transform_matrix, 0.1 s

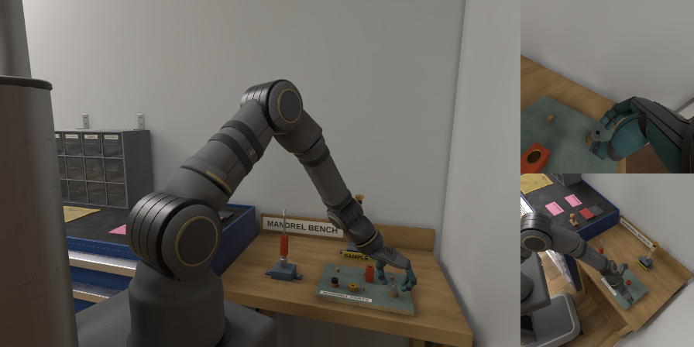R 535 -203 830, 29 2 -96, 8 -100 1, 30, tips 13 18 104, 20 61 105, 6 60 105. Base. Camera -221 -335 1217, 81 56 -17, 56 -83 0
matrix: 0.953 0.084 0.292 0.535 0.082 -0.996 0.019 -0.203 0.293 0.006 -0.956 0.830; gripper: 0.030; thumb: 0.013 0.018 0.104; index: 0.020 0.061 0.105; middle: 0.006 0.060 0.105
base: 0.000 0.000 0.000

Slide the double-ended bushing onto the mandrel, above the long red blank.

matrix: 0.952 0.085 0.295 0.541 0.083 -0.996 0.019 -0.202 0.295 0.007 -0.955 0.817; gripper: 0.029; index: 0.020 0.060 0.105
